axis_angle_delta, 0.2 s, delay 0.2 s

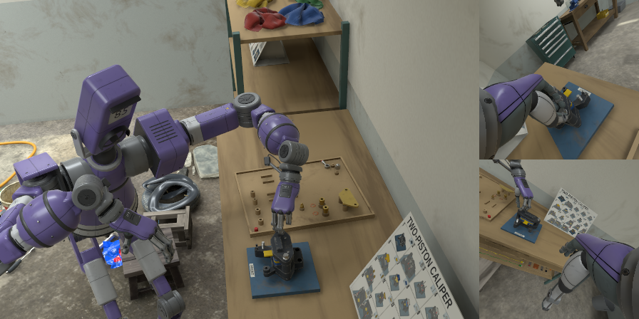R 481 -54 1089, 0 1 -100, 67 74 1, 96, tips 15 -12 123, 21 106 124, 4 106 125, -13 107 122. L 481 359 945, 3 -5 -100, -61 79 -6, 12, tips 18 -34 124, 23 -59 125, 6 -63 125, -11 -43 56. Base. Camera 1479 -370 2014, -71 43 -55, 56 83 -7

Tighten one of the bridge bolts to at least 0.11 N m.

right position: 0.1 0.0 0.0
left position: 0.1 -0.3 0.2; rotation: 0.00 -0.01 1.00 42.9; gripper: 1.5; thumb: -0.1 0.2 -0.1; index: 0.0 -0.3 -0.1; middle: 0.0 -0.2 0.0; ring: 0.0 0.1 0.2
base: 0.0 0.0 0.0
